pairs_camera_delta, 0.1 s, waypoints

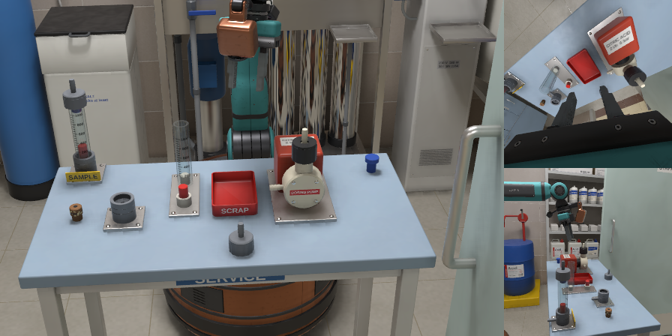R -11 -164 1307, -7 96 27, 96 14 -24, 44. Camera 1610, -2 -86 -50

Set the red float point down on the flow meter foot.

position x=-59 y=+87 z=-1 rotation rx=-17.0 ry=+29.2 rz=+32.3
